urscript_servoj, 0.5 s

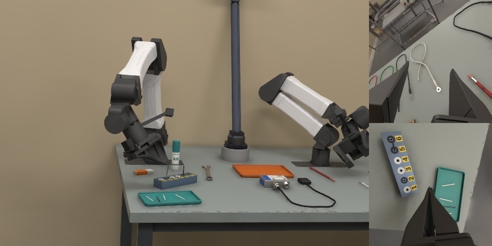R joints -22 18 101 64 57 34, 378 -306 89, 16 52 -84, 81 42 42, 2. L joints -53 -59 176 15 34 101, 279 318 102, 91 -16 -38, -38 -68 -63, 75. Camera 2041 -552 523, -97 17 -19, 16 98 6
servoj([-0.3853, 0.3144, 1.7636, 1.1207, 0.9939, 0.5986]) # right
rq_move(249) # right
servoj([-0.9258, -1.0340, 3.0641, 0.2656, 0.6019, 1.7672]) # left
rq_move(0) # left

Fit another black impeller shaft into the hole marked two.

servoj([-0.4732, 0.3253, 1.8438, 1.1898, 0.9045, 0.7633]) # right
rq_move(254) # right
